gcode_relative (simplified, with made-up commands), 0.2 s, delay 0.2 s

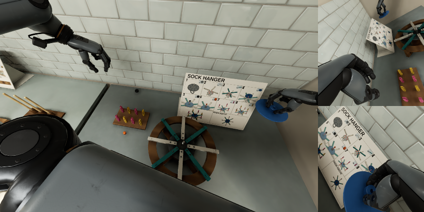R 560 -367 1046, 2 -1 -100, 85 52 1, 21, tips 17 28 123, 25 63 125, 6 67 125, -14 43 56. L 420 416 1153, 0 0 -100, -61 79 0, 24, tips 17 -26 124, 25 -67 125, 6 -66 125, -13 -40 67. Base. Camera 118 25 1448, 55 20 -81, 35 -94 0

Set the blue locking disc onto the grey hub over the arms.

T1 G91 G1 X-32.6 Y33.1 Z8.0 A-0.1 B0.1 C13.6 S6.5
